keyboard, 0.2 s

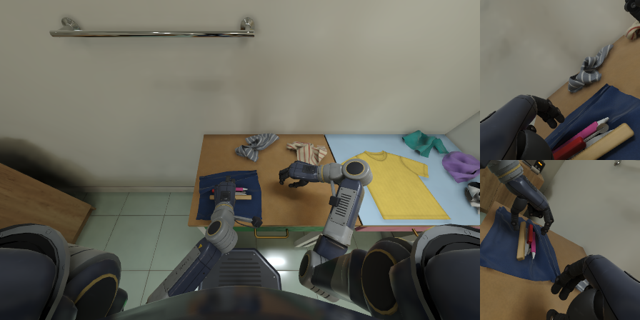R 188 573 296, -23 97 11, -88 -26 40, 20, tips 15 29 124, 24 64 125, 7 64 125, -10 40 66, -21 39 60. L -40 611 273, -3 91 41, -1 41 -91, 63, tips 15 -8 124, 23 -86 126, 6 -85 126, -10 -40 66, -21 -39 59. Base. Head 0 54. Camera 1447, 0 81 58, 100 0 0

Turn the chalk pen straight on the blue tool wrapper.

R> x1 L> a2 w1 k5 q1
